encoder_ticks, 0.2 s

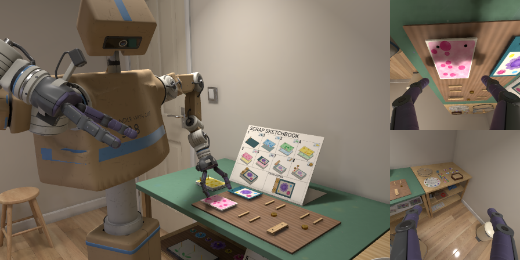R joints 74 124 -38 139 -44 22 -161, 318 -412 481, 80 28 -53, 40 -91 13, 126, tips 0 -74 146, 0 74 147. L joints 20 96 -98 130 17 -17 -35, 199 392 70, 47 -25 -85, 47 88 0, 104, tips 0 61 146, 0 -60 146. Torso joints 581. Base. Camera 638 -857 597, -39 90 -20, 92 39 -3
2889,3464,1616,3629,1545,2301,213,126,0,-74,146,0,74,147,2275,3143,935,3522,2245,1853,1652,104,0,61,146,0,-60,146,581,0,0,2048

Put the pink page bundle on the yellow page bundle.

2889,3464,1615,3629,1545,2300,213,126,0,-74,146,0,74,147,2278,3137,939,3523,2239,1843,1654,104,0,61,146,0,-61,147,581,0,0,2048
